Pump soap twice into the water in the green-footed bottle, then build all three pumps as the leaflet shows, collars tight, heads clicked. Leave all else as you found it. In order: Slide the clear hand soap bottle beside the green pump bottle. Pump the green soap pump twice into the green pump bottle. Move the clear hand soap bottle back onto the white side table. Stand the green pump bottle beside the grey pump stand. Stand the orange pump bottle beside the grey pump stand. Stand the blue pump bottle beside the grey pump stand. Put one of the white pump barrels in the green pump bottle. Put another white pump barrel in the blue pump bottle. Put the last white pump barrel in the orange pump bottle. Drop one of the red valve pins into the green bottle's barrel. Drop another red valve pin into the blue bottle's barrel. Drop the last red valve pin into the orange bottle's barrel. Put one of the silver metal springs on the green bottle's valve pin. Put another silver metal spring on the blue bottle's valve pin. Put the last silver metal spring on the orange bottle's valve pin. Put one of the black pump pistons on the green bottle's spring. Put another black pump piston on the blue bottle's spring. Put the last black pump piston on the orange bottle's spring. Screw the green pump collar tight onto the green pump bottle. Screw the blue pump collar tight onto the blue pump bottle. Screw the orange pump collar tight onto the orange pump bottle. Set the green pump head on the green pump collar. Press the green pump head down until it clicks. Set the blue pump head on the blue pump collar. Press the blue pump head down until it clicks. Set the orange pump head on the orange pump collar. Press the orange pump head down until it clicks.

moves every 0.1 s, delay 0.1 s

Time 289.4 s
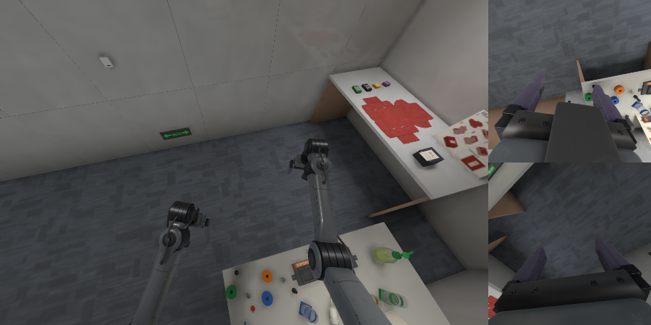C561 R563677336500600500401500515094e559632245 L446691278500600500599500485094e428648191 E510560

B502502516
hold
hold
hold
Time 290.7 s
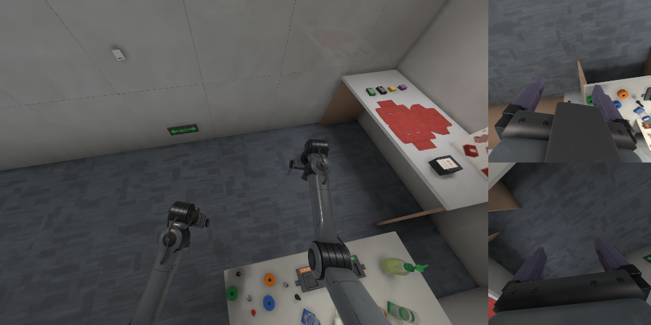C560 R568680338500600500401500517094e561633248 L450694283500600500599500483094e429649195 E510560

R500521500e500520500 L500521500e500520500
R500520500e500520500 L500520500e500520500
R500520500e500520500 L500520500e500520500
R500520500e500520500 L500520500e500520500
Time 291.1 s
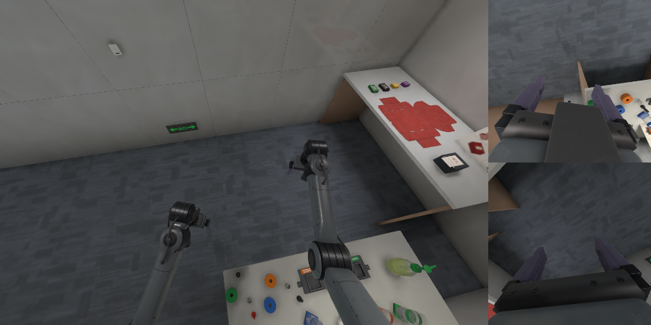C560 R568683337500600500401500516094e562635247 L450697281500600500599500484094e431651193 E510560

R500519500e500520500 L500519500e500520500
R500518500e500520500 L500518500e500520500
R500519500e500520500 L500519500e500520500
R500521500e500520500 L500521500e500520500
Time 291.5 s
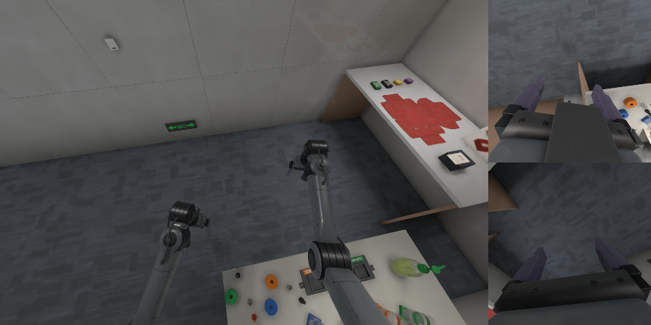C560 R566683336500600500401500516094e560635246 L448697280500600500599500484094e429651192 E510560

R500520500e500520500 L500520500e500520500
R500520500e500520500 L500520500e500520500
R500519500e500520500 L500519500e500520500
R500519500e500520500 L500519500e500520500
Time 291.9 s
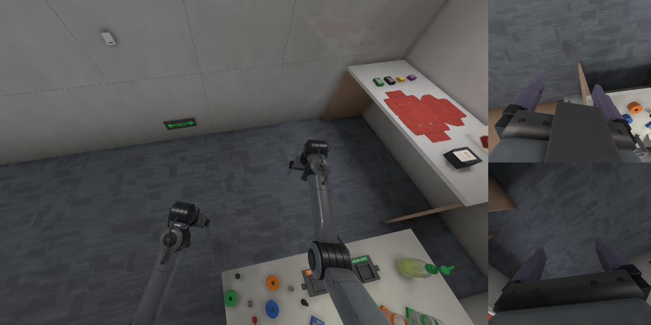C560 R563685333500600500402500517094e555637243 L444699278500600500599500483094e424653190 E510560

R500517500e500520500 L500517500e500520500
R500512500e500518501 L500512500e500519501
R500505500 L500506500e500511501
hold
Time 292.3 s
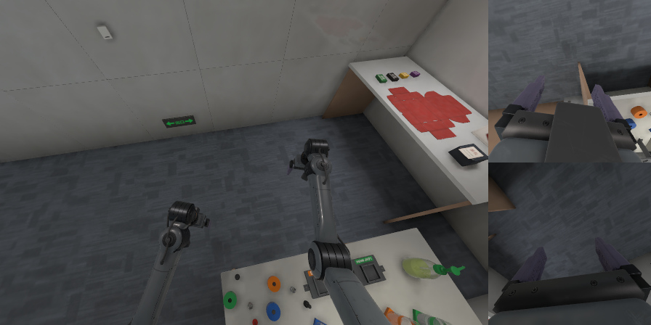C560 R567681337500600500401500517094e560636247 L449695281500600500599500484094e429652194 E510560

hold
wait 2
L500500500
E491501
E471502
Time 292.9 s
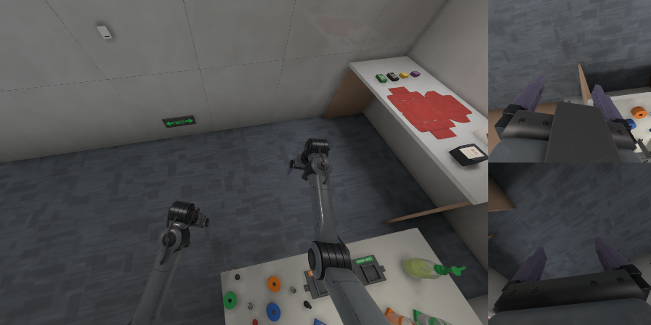C560 R567680337500600500401500517094e560635247 L449694281500600500599500484094e429651194 E510560

E442504
E412505
E384507
E362509
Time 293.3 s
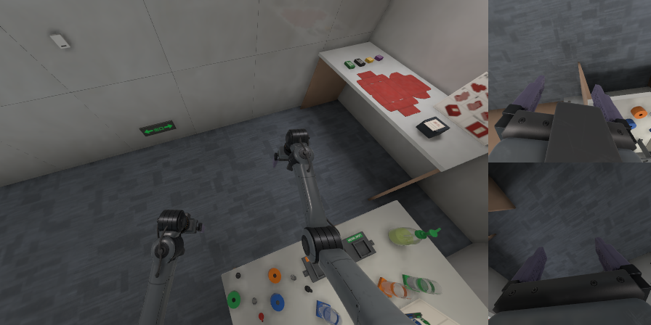C561 R550679344500600500400500501094e557634255 L442693272500600500600500499094e435650182 E498561

E347510
E341510
E344510
E355509
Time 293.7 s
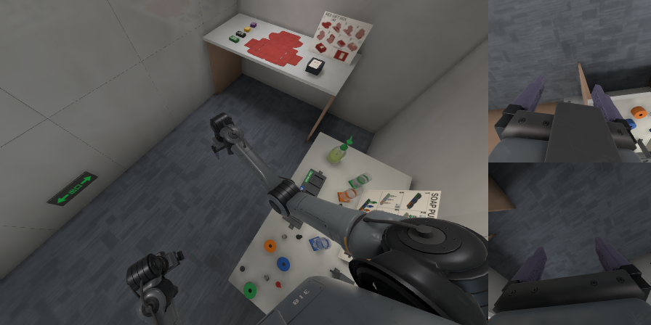C563 R477678356500600500417500444094e533634286 L429693235500600500583500556094e475650158 E461563

E374508
E400507
E432505
hold
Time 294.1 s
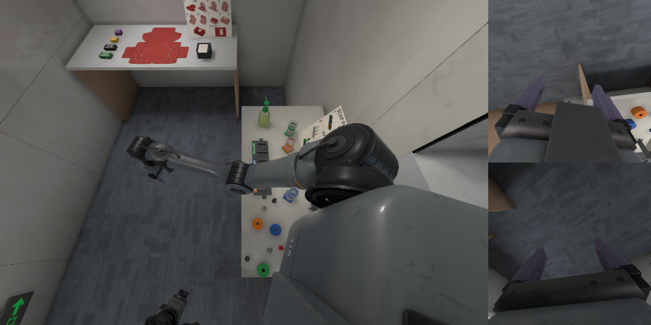C565 R411678321500600500465500406094e498633297 L443692194500600500535500594094e525649158 E427565

hold
hold
hold
hold
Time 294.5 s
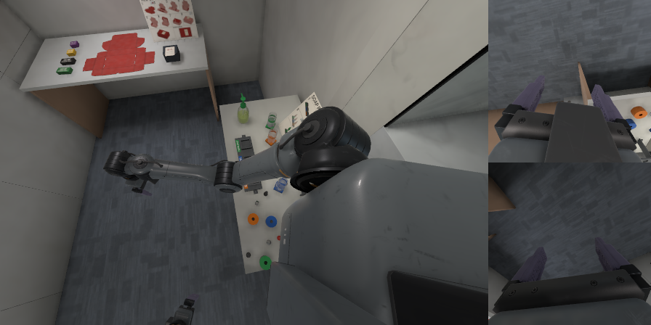C566 R397680303500600500482500402094e487636295 L451694184500600500518500598094e538652163 E420566

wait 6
R500493500
R500485500e496496497
R499483500
R500486501
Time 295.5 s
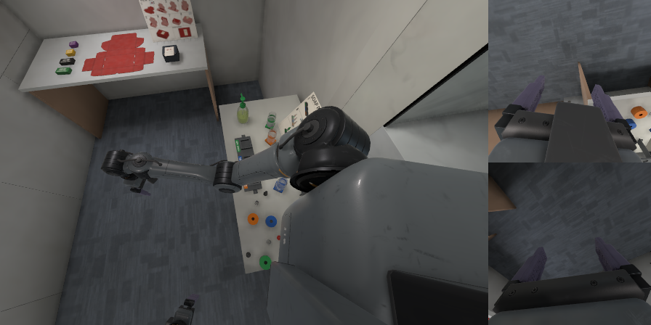C566 R397676303500600500482500402094e486634294 L451694184500600500518500598094e538651163 E420566

R501493500
hold
hold
hold
R498499500501499501500
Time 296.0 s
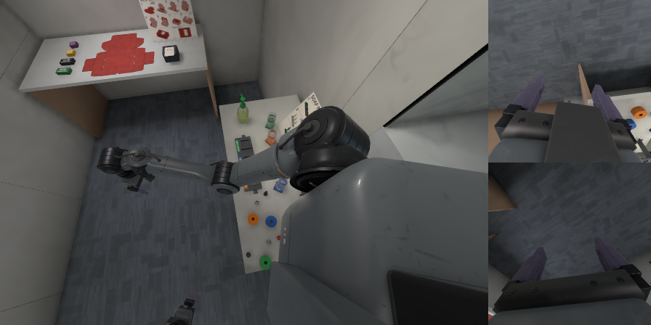C566 R397674303500600500482500402094e485634294 L451695184500600500518500598094e538652163 E420566

R492497500502497502500
R484494500505495504500
R477491501507493506500
R472488502509490507500
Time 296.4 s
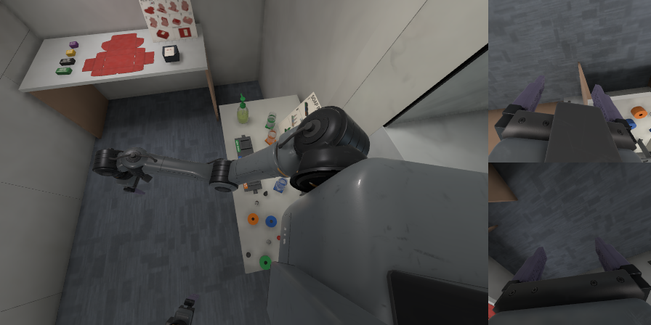C566 R392672303495600505488505401094e484633295 L451695184500600500518500598094e538652163 E420566

R467486504512487508500
R463485506513485509500
R462486510514485510500
R462486515516484509500
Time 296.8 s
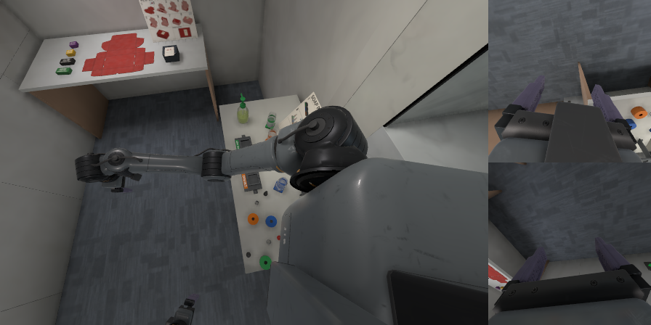C566 R377666305480596521506523403094e477626301 L451695184500600500518500598094e538652163 E420566

R464486522517483508500e483471523
R467486530518484506500e485469525
R472486540518485505500e487469524
R476486549517486503500e490469524
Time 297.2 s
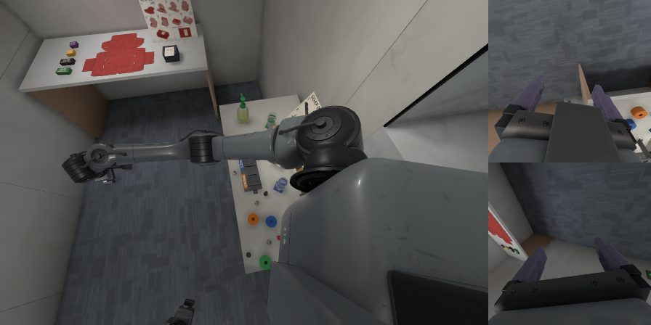C566 R362659317463584539525549417094e470613310 L451695184500600500518500598094e538652163 E420566

R482485558516488501500e492469522
R488483564515491500500e494468522
R494481568513493499500e497470522
R499480570512495498500e499474519
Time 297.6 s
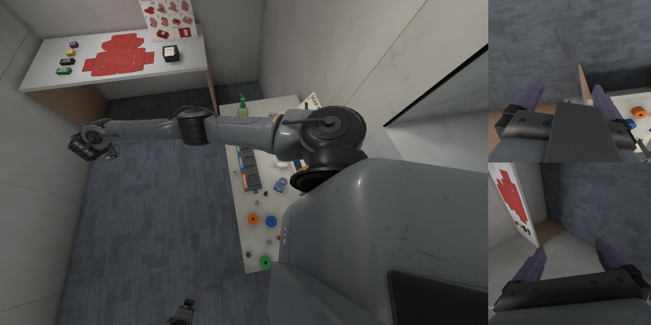C566 R355652343455573552537568436094e466599320 L451695184500600500518500598094e538652163 E420566

R504479567511497498500e500475517
R507478561509498498500e501478515
R509479554507499498500e502482512
R510483544505500498500e502485510
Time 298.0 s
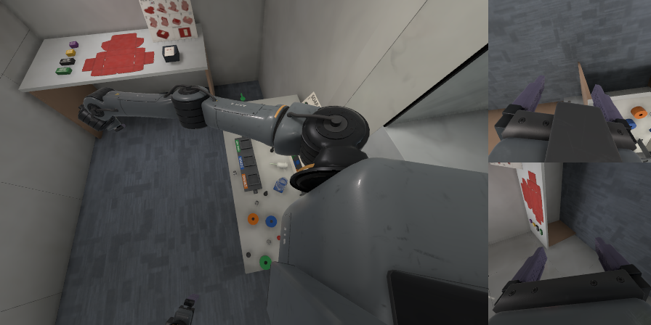C566 R357643372455566560542575449094e466588328 L451694184500600500518500598094e538652163 E420566

R508487532503501499500
R505492519502501499500
R502497507
hold
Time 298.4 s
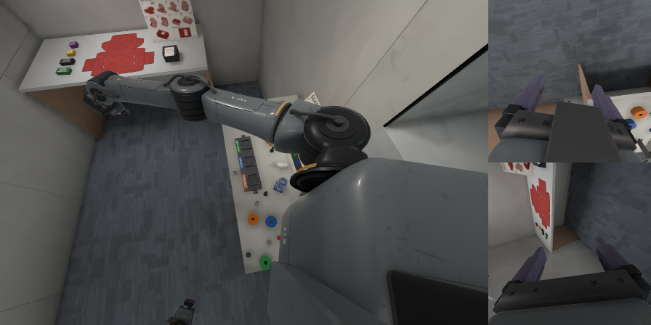C566 R360638384457564563544576452094e467583331 L451695184500600500518500598094e538652163 E420566

R500500500
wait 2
R501501501500499500500
R503502504500497498500
R508504509501495495500
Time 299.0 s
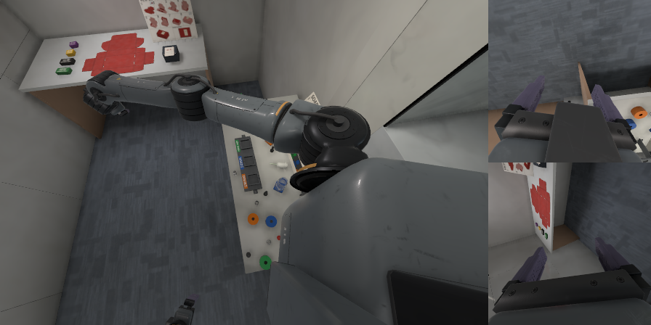C566 R360638385456564563544576453094e468583333 L451695184500600500518500598094e538652163 E420566

R512507513501491493500
R519511518501488490500
R527515522501486487500
R534519523500483485500
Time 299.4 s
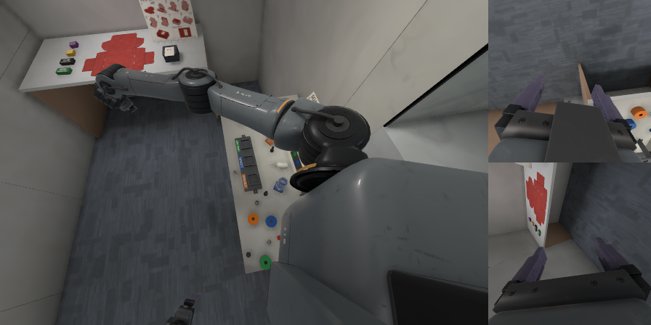C566 R366641390456568559557572460094e472583339 L451695184500600500518500598094e538652163 E420566

R544523524499482483500e529497533
R555526523497481482500e533495534
R564528521496480480500e537496533
R573530517494480480500e541495532
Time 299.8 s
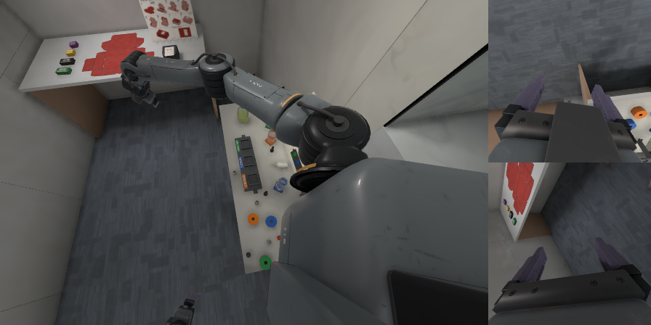C566 R385651401460579546582553479094e485582353 L451694184500600500518500598094e538652163 E420566

R579530511492481480500
R584527507491482480500
R583523502489484482500
R580518497488486484500e538492517
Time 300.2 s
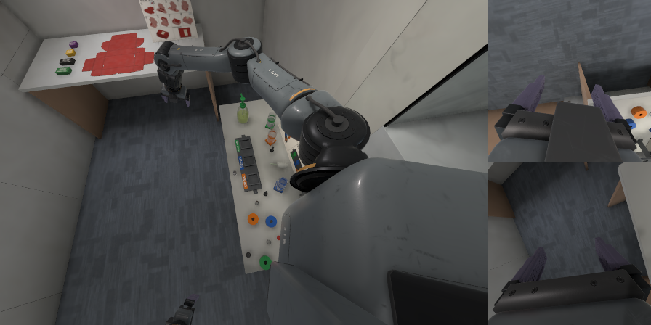C566 R419664406476593527597525502094e504580366 L451694184500600500518500598094e538652163 E420566

R574514493489488486500e533491514
R564510492489491488500
R552507491491493491500
R538504492493495494500
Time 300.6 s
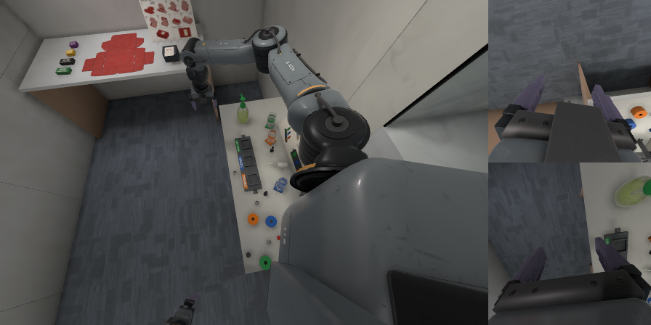C566 R452670404493600508598505518094e521578372 L451694184500600500518500598094e538652163 E420566

R523502495495497496500
R509501498
hold
hold
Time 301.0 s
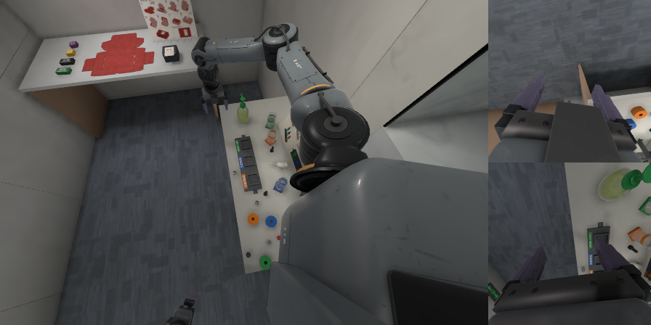C566 R464672401499600500597501523094e527577374 L451694184500600500518500598094e538652163 E420566

R506501507
R515502514
R523503522
R528504527500500499464
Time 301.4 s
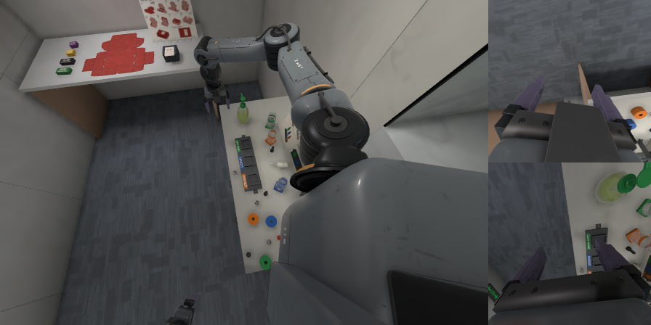C566 R467672404500600500597500522094e528577374 L451694184500600500518500598094e538652163 E420566

R532505530
R533505531
R535504532500501500500
R534504532
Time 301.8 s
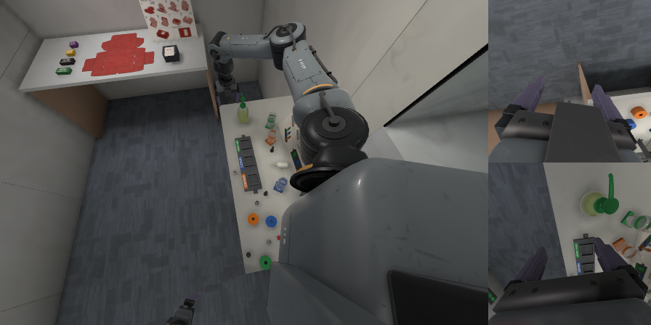C566 R481674417501600500597500523083e533577374 L451694184500600500518500598094e538652163 E420566

R530504529
R526504525
R520502520
R514500514
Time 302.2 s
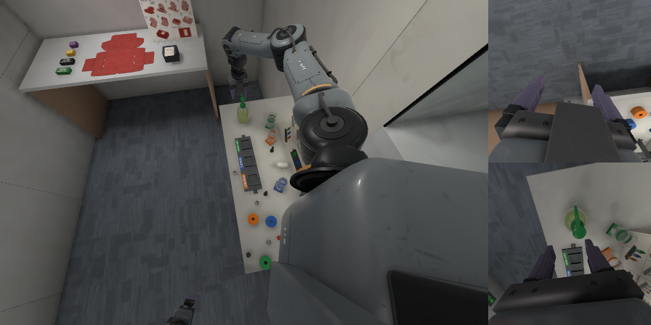C566 R496676431501600500598500522058e532579374 L451694184500600500518500598094e538652163 E420566

R507501507
R502502501
R500502499
hold
